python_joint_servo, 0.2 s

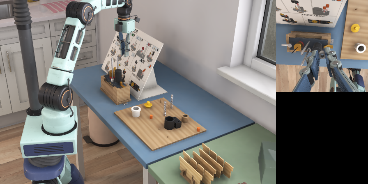R joints -58 31 -6 68 3 81 11, 359 462 271, 1 1 -100, 66 -75 0, 15. Torso joints 409. Base. Camera 188 -1323 1001, 12 87 -48, 99 -13 1
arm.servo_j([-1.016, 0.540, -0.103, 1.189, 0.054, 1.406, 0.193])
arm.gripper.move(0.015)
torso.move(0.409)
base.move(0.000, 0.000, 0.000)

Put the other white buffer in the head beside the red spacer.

arm.servo_j([-1.056, 0.587, -0.075, 1.081, 0.042, 1.467, 0.187])
arm.gripper.move(0.011)
